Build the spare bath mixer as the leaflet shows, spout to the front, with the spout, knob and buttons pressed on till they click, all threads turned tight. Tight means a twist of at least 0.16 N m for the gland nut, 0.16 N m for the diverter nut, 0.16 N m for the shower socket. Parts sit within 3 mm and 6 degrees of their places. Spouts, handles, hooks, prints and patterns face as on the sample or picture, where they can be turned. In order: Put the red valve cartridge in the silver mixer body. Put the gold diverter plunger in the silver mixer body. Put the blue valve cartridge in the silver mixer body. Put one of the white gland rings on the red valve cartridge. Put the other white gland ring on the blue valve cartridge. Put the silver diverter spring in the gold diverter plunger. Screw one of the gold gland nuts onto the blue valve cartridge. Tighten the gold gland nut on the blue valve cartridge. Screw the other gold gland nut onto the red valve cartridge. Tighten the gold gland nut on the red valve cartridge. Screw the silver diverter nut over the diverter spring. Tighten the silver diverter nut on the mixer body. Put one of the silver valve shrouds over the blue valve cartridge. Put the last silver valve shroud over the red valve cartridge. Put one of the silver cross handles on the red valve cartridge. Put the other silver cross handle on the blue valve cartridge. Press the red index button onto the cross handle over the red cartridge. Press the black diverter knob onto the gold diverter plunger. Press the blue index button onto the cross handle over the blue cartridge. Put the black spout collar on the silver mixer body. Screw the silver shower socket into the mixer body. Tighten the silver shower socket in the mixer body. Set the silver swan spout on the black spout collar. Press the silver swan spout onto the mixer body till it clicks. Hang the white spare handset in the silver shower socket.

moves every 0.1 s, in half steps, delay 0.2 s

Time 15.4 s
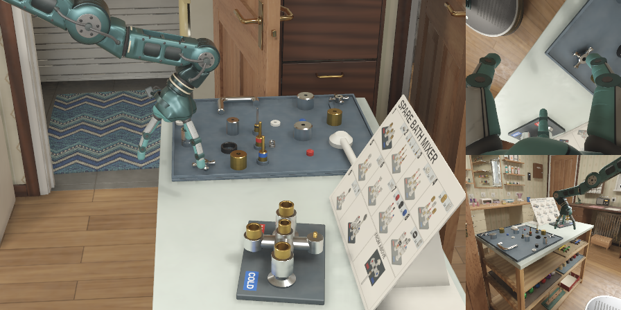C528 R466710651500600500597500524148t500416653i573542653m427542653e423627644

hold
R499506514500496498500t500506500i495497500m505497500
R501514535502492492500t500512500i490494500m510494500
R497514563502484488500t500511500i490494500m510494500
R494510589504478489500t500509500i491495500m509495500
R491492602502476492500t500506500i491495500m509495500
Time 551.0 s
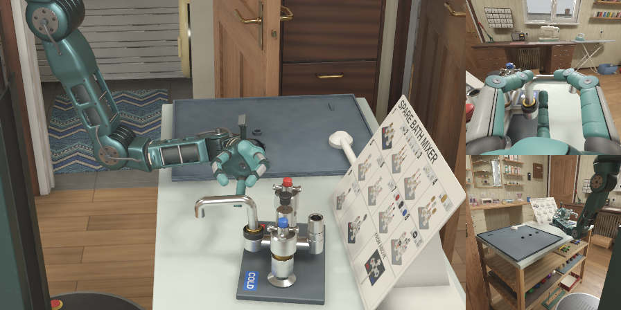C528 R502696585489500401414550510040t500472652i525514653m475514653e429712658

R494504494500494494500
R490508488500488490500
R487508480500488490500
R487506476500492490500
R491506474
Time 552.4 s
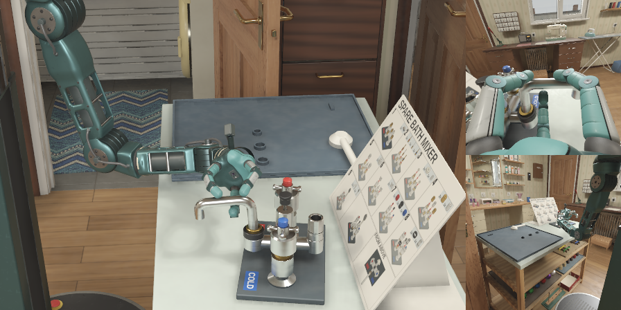C528 R499698578498500400418557502036t500474652i523513653m477513652e424713657

Rm504498500
Rm504498500
Rt500504499i494497498m504498498
Rt500511496i486492494m512493494
Rt500516493i479488489m518489489
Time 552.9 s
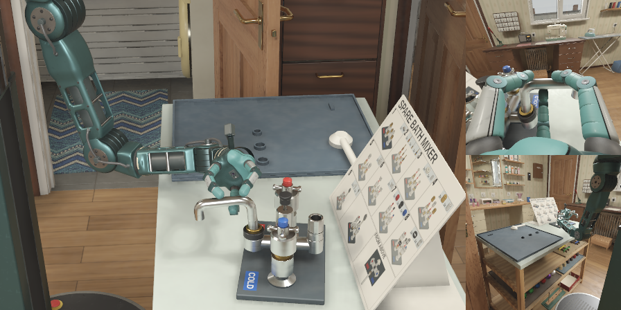C528 R499698578498500400418557502032t500473653i522513653m482510653e424713657

Rt500516493i478487488m522487487
Rt500516493i479488487m526485483
Rt500516492i477487485m527484482
Rt500518491i476486483m530482479
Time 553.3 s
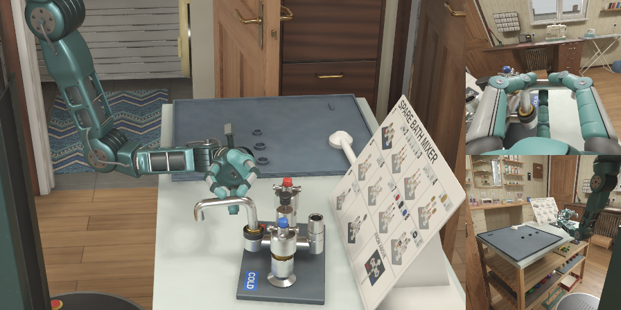C528 R499697578497500400418557502022t500480650i515509650m482510652e424713657

Rt500518490i475486482m532482477
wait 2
R504504500502502504500
R508502502502506508500
R512500504500510510500
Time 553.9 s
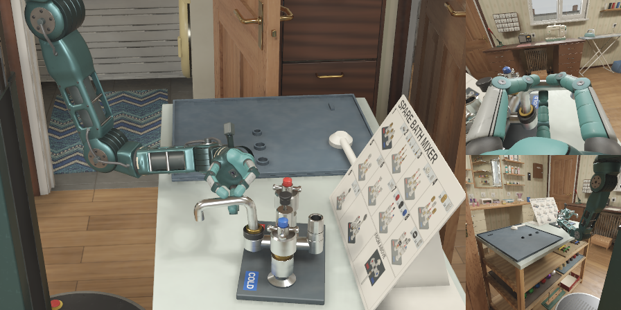C528 R499697578497500400418557502018t500484648i513507649m481511652e424713657

R512498504500510512500
R510498502502508510500
hold
hold
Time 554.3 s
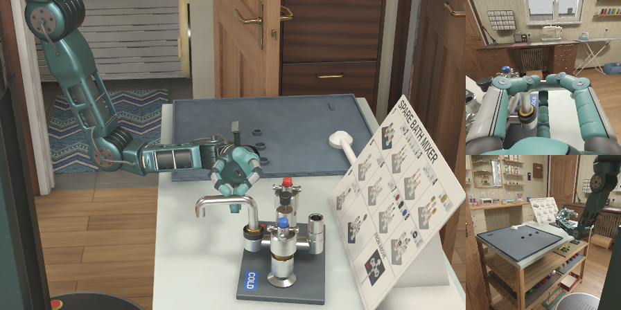C528 R501696579491500400414551508017t500486647i512507649m481511652e428712656

R502502500
hold
hold
R502502502500506500500
R504502504500510500500
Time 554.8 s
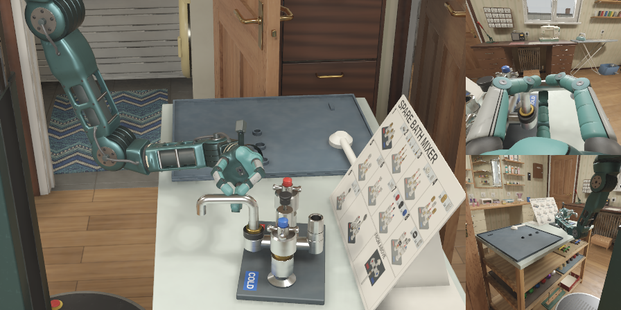C528 R501696579490500401414550509016t500487647i512507649m481511652e429711656

R506502504500512500500
R504502502500510500500
R502502502500506500500
Rt500510494
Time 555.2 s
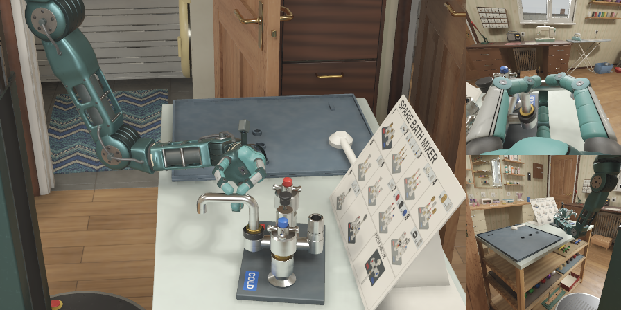C528 R501696580483500402415550515015t500488646i512507649m480511653e433710656

hold
hold
R502512498t500512493i476486481m535480474
R502522500t500513493i475486480m536479473
R502530500t500513492
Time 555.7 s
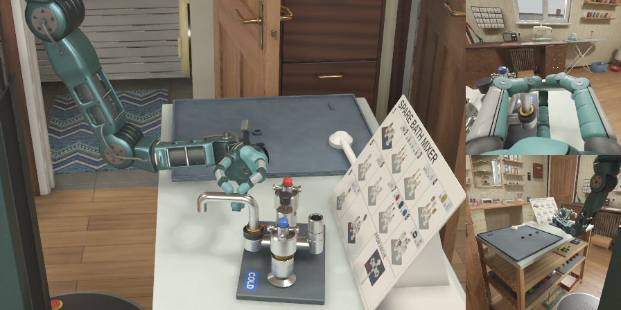C528 R501696580481500402415550517015t500488646i511507649m480511653e434710656

R506538498
R508542496
R510544496
R508546496
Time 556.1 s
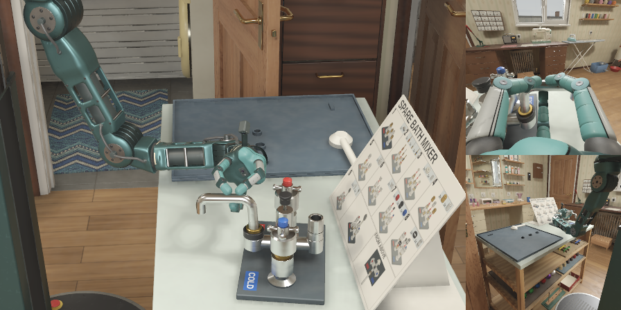C528 R500697581480498402416552516015t500488647i511506649m480511652e434709656

hold
hold
R508530496
R508516496
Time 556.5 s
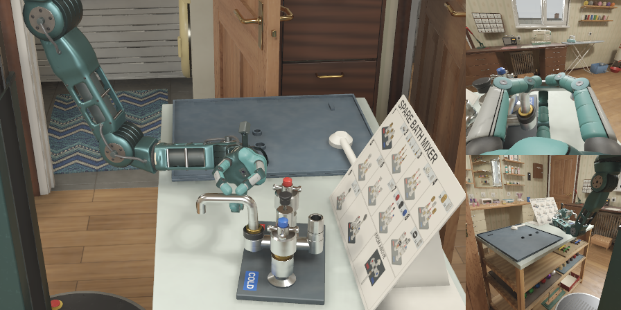C528 R500697581480497402416552515015t500488647i511506649m481511652e434709656

R508506496
R508498496
R506496496
R506496498
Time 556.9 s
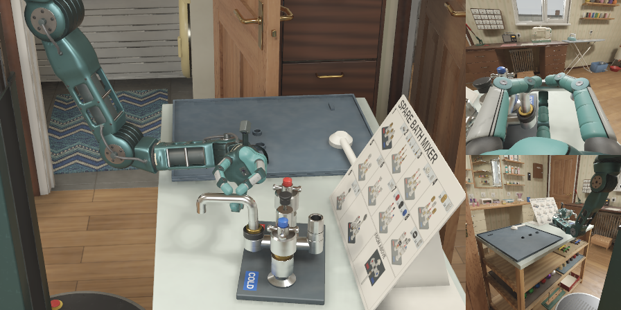C528 R501697580480500402416551517014t500488646i511506649m480511652e434710656

hold
R504496498t500512493
hold
hold
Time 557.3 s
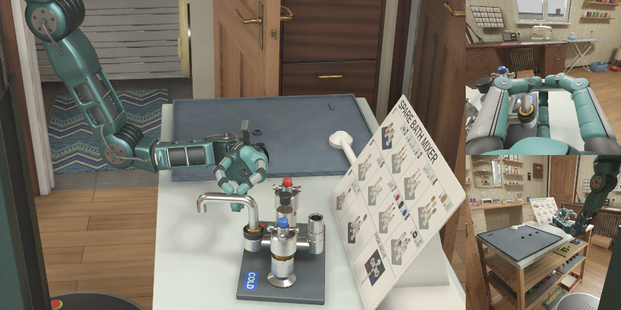C528 R501696580481501402415550517014t500489646i510506649m480512653e434710656

R502494500
R502492500
hold
hold
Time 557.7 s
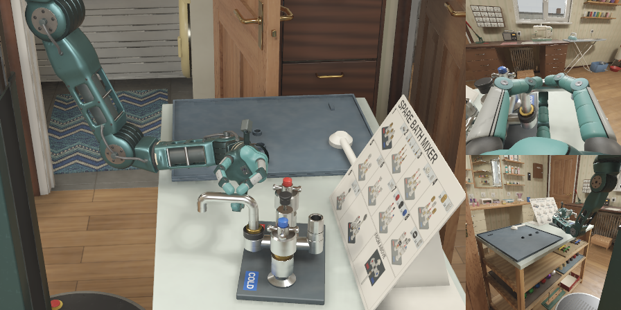C528 R501696580481501402415550517013t500490646i510506648m480512653e434710656

hold
R500498500498496500500
R498500498498494500500
R498502498498494500500
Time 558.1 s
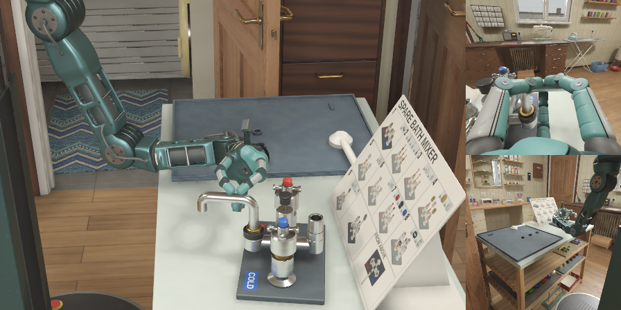C528 R502696580482501402415550516013t500491645i510506648m479512653e433710656

hold
R500502498500498500500
hold
hold
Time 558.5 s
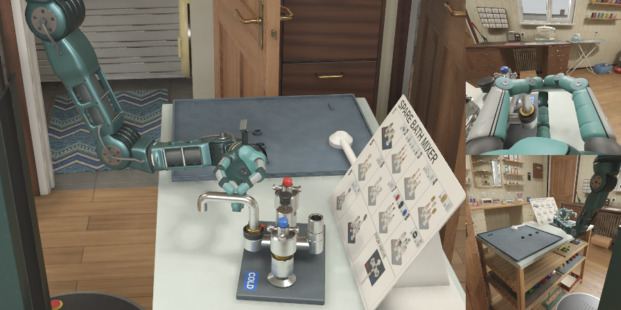C528 R501696580485500401414550513013t500491646i509505648m479512653e432710656

R500502498500500498500t500510494
Rt500504498i485491489m529483482
Rt500491504i501501499m511493494
R500502500t500482507i513508504m498501500
Rt500480507i516509504m496502500
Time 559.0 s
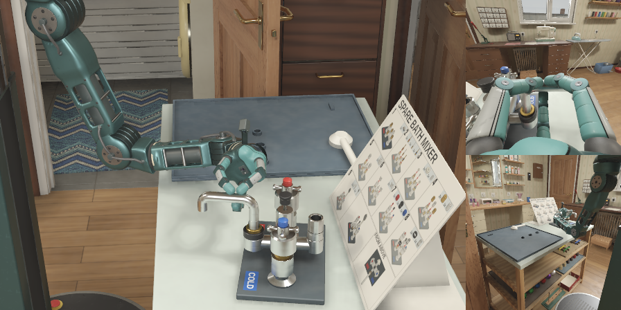C528 R501696580485500401415550513013t500490646i510506648m479512653e432710656

R500500502t500485504i516509504m496502500
R503498522t500495501i508505502m497502500
R505500544t500501500i502501501m499501500
R508500554i499499500
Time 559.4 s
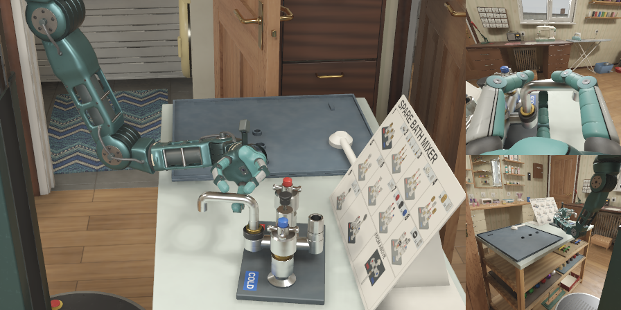C528 R502696580485500401415550513041t500470653i525514652m476514653e432711657

R508500552500500502500
R505500532
hold
hold
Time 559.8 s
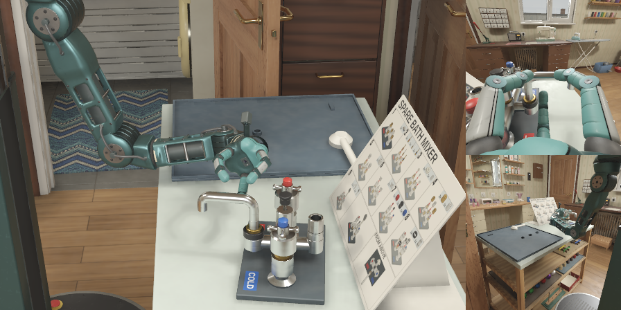C528 R503696590485500401414550513041t500472653i525515653m475514653e431711660

hold
R512502514506500496500
R527504531514498492500
R542504549524498489500
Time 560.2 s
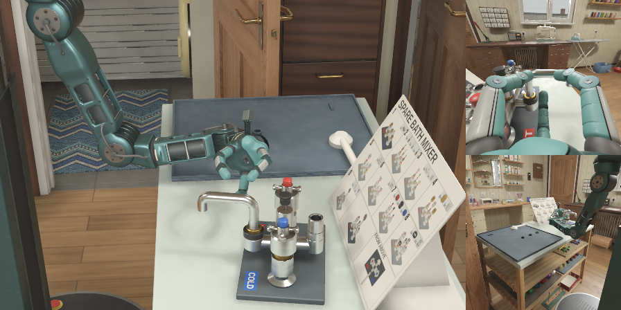C528 R503696592485501401414550514041t500472653i525515653m475514653e432710660

R550506558532498487500
R556508566536498485500
R558508566536498485500
R558506566536498485500
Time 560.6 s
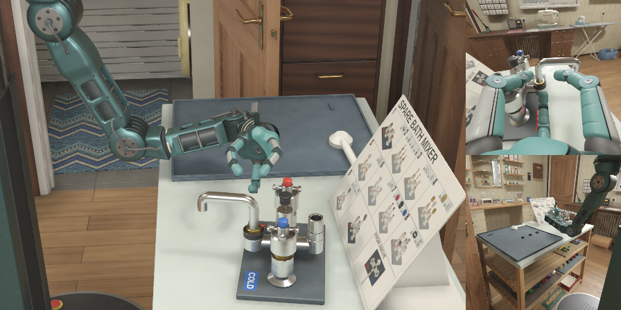C528 R511698601487517402418554520041t500472653i525515653m475514653e439708663

R556506566535498483500
R556506568535496483500
R556506566536496485500
R554504566538498485500
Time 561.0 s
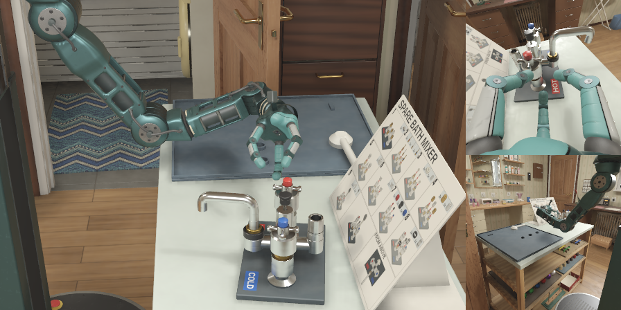C528 R525700617493546412425556535041t500472653i525515653m475514653e453699669

R554506566538498485500
R554506564536496485500
R554506564536496485500
R554504564536498485500
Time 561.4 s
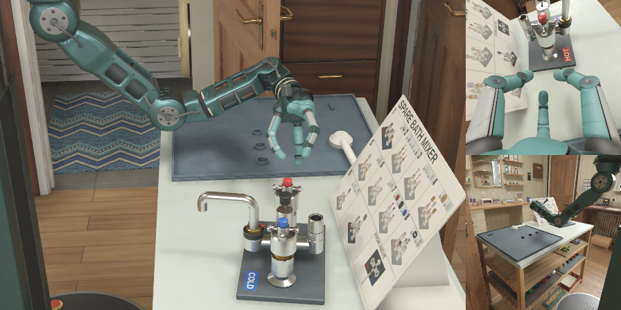C528 R537702632501568427430553549041t500472653i525515653m475514653e463690674

R554506564536498485500
R554506564538496485500
R554506564538496485500
R554504564535498483500
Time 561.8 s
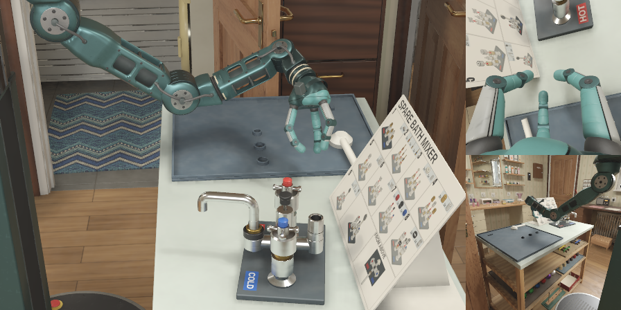C528 R549704647511584447435546560041t500472653i525515653m475514653e470681677

R552506564535498483500
R552506566538496485500
R552506564536496485500
R550506560536498485500
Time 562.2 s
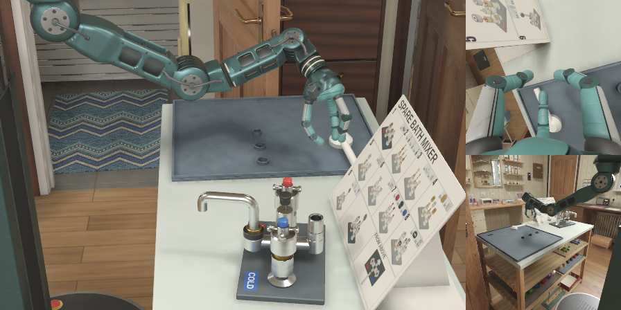C528 R561706662522593472438535570041t500472653i525515653m475514653e475672678

R546506559534498487500
R535504545526498489500
R525502533518498491500
R512500516510498496500
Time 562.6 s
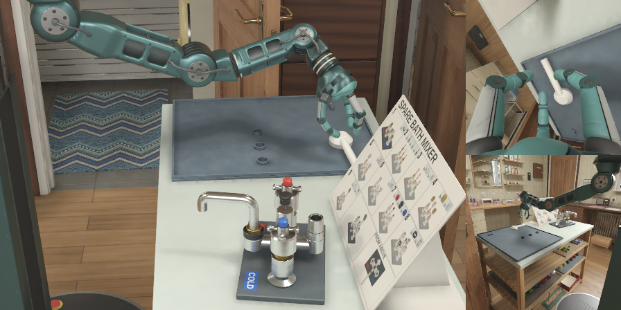C528 R572707675531595496440523577041t500472653i525514653m475514653e479665679

hold
R500500498
hold
R500502500
